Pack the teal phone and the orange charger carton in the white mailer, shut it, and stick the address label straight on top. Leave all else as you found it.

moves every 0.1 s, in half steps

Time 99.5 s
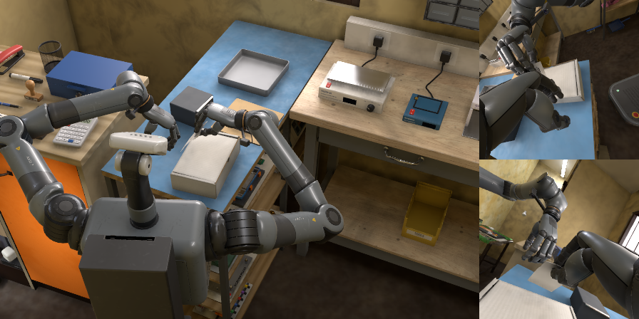C544 R459805597429570512437430533000t518532622i523544623m506545624r487548621e550821514 L431814587480597489403479489040t517482623i526426625m506425624r485425621e341765546

hold
hold
R506516497 L513506507
R513532495t502510497i500494497m500496497 L527512512
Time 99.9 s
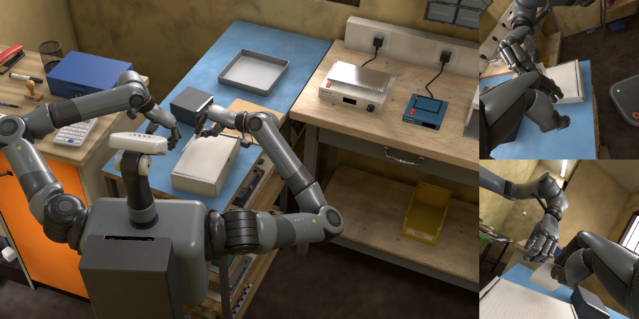C544 R460807597429570512437430533000t518532622i523544623m506545624r487548621e550821513 L433814588480597489403479489040t517482623i526426625m506425624r485425621e342765547

R520538494 L540516518
R524536495 L546518521
R525538493 L543520518
R525538491 L533522514
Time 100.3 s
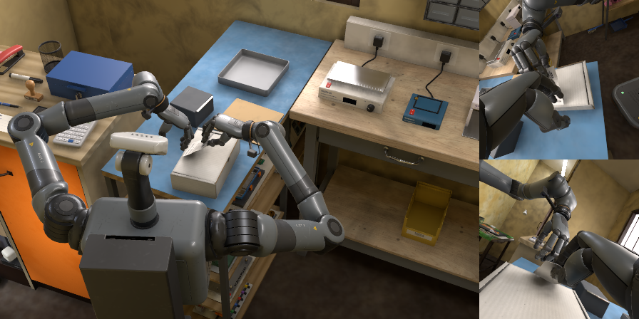C544 R466815596429570513437430533000t518532622i523545623m506545623r487548621e551825508 L442818592480597489403479489040t517482623i526425625m506425624r485425621e350767552

R522538491 L524522509
R520536494 L519522506e516504509
R515532495 L514522505e513502507
R513528495 L513524504
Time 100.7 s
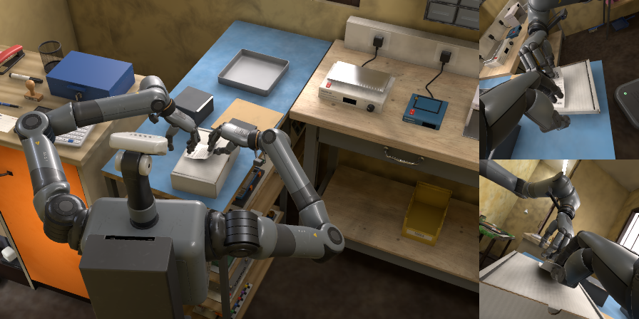C544 R469823594429569513437430533000t518532622i523545623m506545623r487548621e550829504 L446823594480597489403479489040t517482623i526425625m506425624r485425621e354769555

R507518498 L510522504
Re504494501 L509518503
L504512501
hold
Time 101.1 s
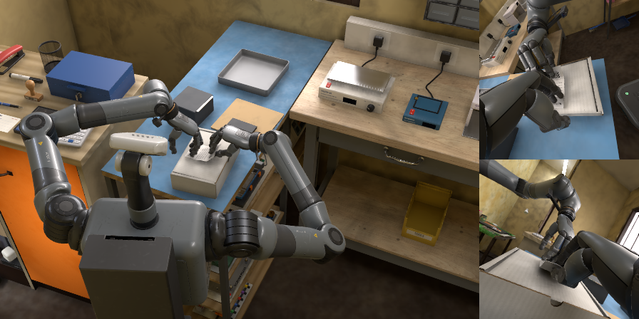C544 R470824594429570513437430533000t518532622i523545623m506545623r487548621e551829503 L448827594480597489403479489040t517482623i526425625m506425624r485425621e356770556

R499498499500498500500
hold
hold
hold
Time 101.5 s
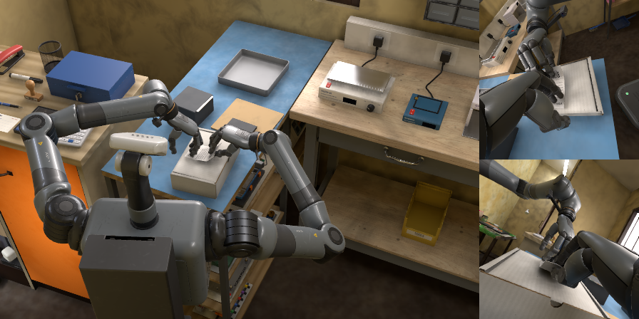C544 R470824594429570512437430533000t518532622i523545623m506545623r487548621e551829503 L448827594480597489403479489040t517482623i526425625m506425624r485425621e355770556

R494486503501498499500 L499496501
R489472506501496499500 L497490503
R490474510504492498500 L496488504
R496484507506490500500 L497488506
